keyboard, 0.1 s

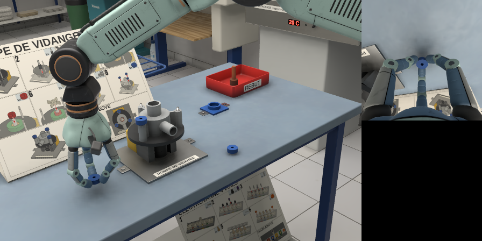R -206 481 730, 0 100 0, -99 0 11, 20, tips 0 -17 146, 16 9 146, -15 9 146. Base. Camera 514, -2 44 90, 100 5 0

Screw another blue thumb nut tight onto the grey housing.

> d1 r21 w2 q10 x15
